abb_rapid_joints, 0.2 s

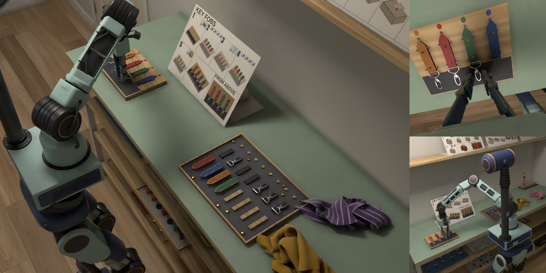R joints -17 55 45 89 -44 55 -106, 409 402 903, -1 0 -100, 3 -100 0, 25. Torso joints 404. Base. Camera -196 -1124 2211, 38 58 -72, 83 -55 0
MoveAbsJ [-17.2,55.3,44.9,89.0,-44.2,55.1,-105.6], vmax, fine, tool0;
g_MoveTo 25.5;
Set_torso [404.2];
Set_base [0.0,0.0,0.0];

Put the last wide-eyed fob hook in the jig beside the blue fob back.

MoveAbsJ [-15.3,52.5,45.5,90.6,-42.3,55.8,-103.9], vmax, fine, tool0;
